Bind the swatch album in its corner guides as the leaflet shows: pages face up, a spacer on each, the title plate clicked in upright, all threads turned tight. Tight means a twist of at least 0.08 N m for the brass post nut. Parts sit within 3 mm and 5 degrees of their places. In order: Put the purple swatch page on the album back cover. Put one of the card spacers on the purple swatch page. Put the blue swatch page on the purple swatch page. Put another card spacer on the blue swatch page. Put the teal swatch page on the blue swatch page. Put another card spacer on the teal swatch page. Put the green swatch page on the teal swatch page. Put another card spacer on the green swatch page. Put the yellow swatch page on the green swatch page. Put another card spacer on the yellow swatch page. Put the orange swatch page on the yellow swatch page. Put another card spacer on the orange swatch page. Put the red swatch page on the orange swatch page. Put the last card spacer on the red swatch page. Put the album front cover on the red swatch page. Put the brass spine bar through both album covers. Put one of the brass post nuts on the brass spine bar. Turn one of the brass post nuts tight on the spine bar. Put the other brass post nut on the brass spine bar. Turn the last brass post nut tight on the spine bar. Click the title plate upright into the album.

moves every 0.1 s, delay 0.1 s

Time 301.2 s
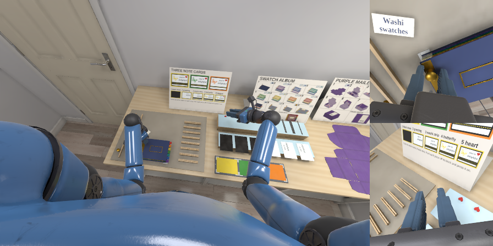C558 R567665374444558559577510563022e569648267 L437700344500600500586500449027e449655266 E511557

L500499500500447500500
L500499500500447500500
L500500500500448500500
L500500500500448500500
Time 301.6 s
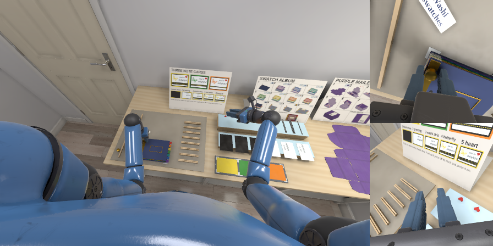C558 R567665374444558559577510563022e569648267 L437700344500600500596500528027e449655266 E511557

L500500500500448500500
L500500500500447500500
L500500500500447500500
L500500500500448500500
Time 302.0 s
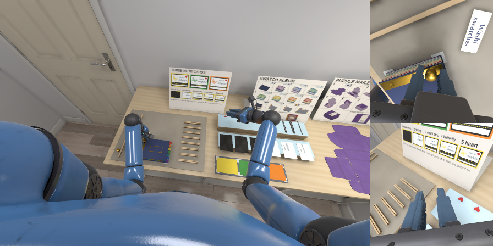C558 R567665374444558559577510563022e569648267 L437700344500600500555500584027e449655266 E511557

L500500500500448500500
L500500500500447500500
L500500499501447500500
L500500499501448500500
